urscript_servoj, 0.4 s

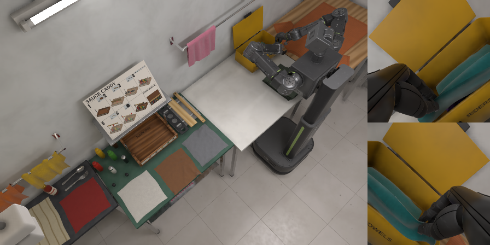R joints 92 69 -116 130 24 -58 86, 481 -246 172, 17 0 -99, 99 0 17, 0, tips 13 30 106, 19 42 106, 3 43 105, -11 38 102, -23 40 92. L joints 101 0 -121 106 46 -76 121, 480 -78 172, 17 0 -99, -99 0 -17, 2, tips 12 -31 105, 16 -43 106, 3 -46 105, -11 -38 102, -23 -40 92. Torso joints 779. Base. Camera -370 1198 1821, 43 -24 -87, -64 -76 -10
servoj([1.6027, 1.2093, -2.0201, 2.2669, 0.4224, -1.0118, 1.5019]) # right
rq_move(254) # right
set_thumb([0.013, 0.030, 0.106]) # right
set_index([0.019, 0.042, 0.106]) # right
set_middle([0.003, 0.043, 0.105]) # right
set_ring([-0.011, 0.038, 0.102]) # right
set_little([-0.023, 0.040, 0.092]) # right
servoj([1.7670, -0.0009, -2.1046, 1.8437, 0.8051, -1.3234, 2.1190]) # left
rq_move(250) # left
set_thumb([0.012, -0.031, 0.105]) # left
set_index([0.016, -0.043, 0.106]) # left
set_middle([0.003, -0.046, 0.105]) # left
set_ring([-0.011, -0.038, 0.102]) # left
set_little([-0.023, -0.040, 0.092]) # left
set_torso([0.779])
set_base([0.000, 0.000, 0.0000])

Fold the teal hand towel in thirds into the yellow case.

servoj([1.5912, 1.1940, -2.0197, 2.2406, 0.4154, -0.9976, 1.5068]) # right
rq_move(255) # right
set_thumb([0.015, 0.056, 0.095]) # right
set_index([0.017, 0.029, 0.099]) # right
set_middle([0.004, 0.037, 0.102]) # right
servoj([1.7550, -0.0044, -2.1119, 1.8172, 0.7991, -1.3075, 2.1080]) # left
rq_move(254) # left
set_thumb([0.016, -0.054, 0.095]) # left
set_index([0.016, -0.030, 0.100]) # left
set_middle([0.003, -0.041, 0.103]) # left
set_ring([-0.011, -0.039, 0.102]) # left
